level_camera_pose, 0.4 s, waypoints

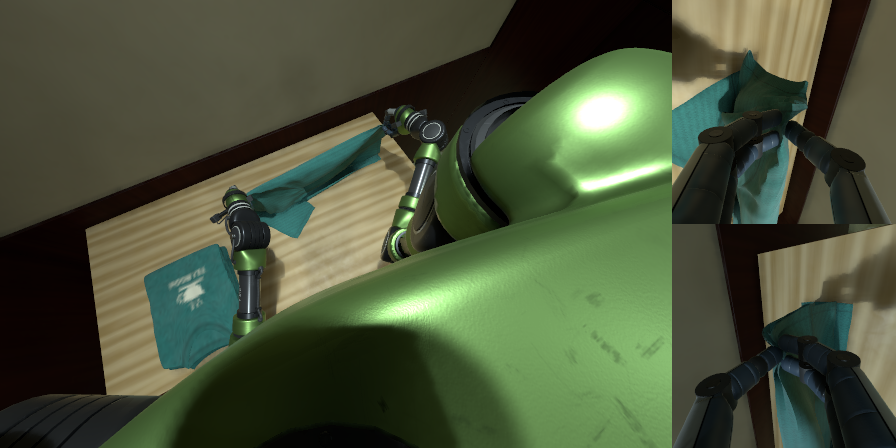R 193 654 654, -30 77 56, 42 64 -65, 0, tips 0 -10 145, 12 3 146, -12 4 147. L -309 653 345, -31 77 56, -41 -64 65, 0, tips 0 8 147, 12 -10 147, -12 -9 147. Base. Camera 865, 0 93 36, 100 0 0
R548663414470577556542564435000t500500500i500500500m500500500 L423663336469577556459436565000t500500500i500500500m500500500 B500500500

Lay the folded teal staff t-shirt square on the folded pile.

R563693390472581552544559432000t500515492i500489495m500487494 L437693313472580552457441568000t500481490i500514494m500515493
